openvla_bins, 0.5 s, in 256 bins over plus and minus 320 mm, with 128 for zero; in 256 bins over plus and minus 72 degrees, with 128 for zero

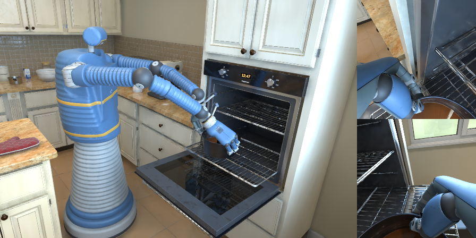R 345 172 1596, 41 62 67, 56 41 -72, 0, tips 28 62 197, 38 86 199, 8 84 198, -22 82 194. L 218 91 1797, 46 88 9, 42 -13 -90, 0, tips 29 -61 197, 42 -84 199, 7 -85 197, -21 -78 191. Camera 1625, 4 -93 -35

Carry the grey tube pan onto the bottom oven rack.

127 122 124 128 128 128 11 127 111 134 129 139 132 128 133 129 128 130 128 126 120 125 128 128 128 14 127 145 134 131 118 131 128 122 129 128 126 128
